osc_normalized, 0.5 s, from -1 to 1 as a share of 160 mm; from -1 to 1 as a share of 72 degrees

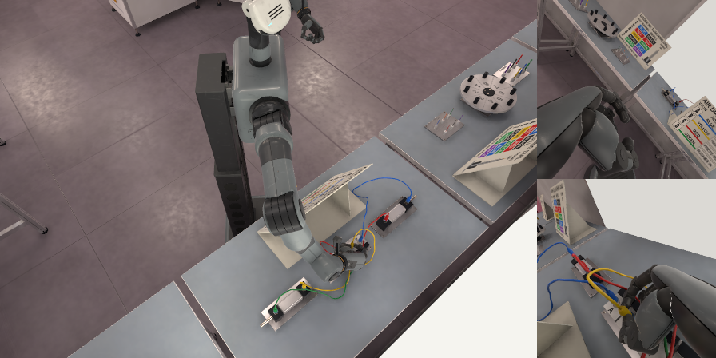R 348 -418 74, 10 76 -65, 92 -31 -22, 0, tips 14 32 108, 24 52 111, 6 45 64, -14 43 56. L 272 518 250, -30 -90 -32, -92 18 35, 12, tips 17 -26 107, 26 -66 109, 6 -44 75, -13 -41 67. Base. Camera 74 -903 1314, -2 54 -84, 100 -3 -4

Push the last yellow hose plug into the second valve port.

[0.001, -0.023, -0.009, -0.181, 0.059, -0.013, 1.00, 0.000, 0.000, 0.000, 0.000, 0.000, 0.000, 0.000, 0.000, 0.000, 0.000, 0.000, 0.000, 0.000, 0.000, 0.000, 0.000, 0.000, 0.000, 0.75, 0.000, 0.000, 0.000, 0.000, 0.000, 0.000, 0.000, 0.000, 0.000, 0.000, 0.000, 0.000, 0.000, 0.000, 0.000]
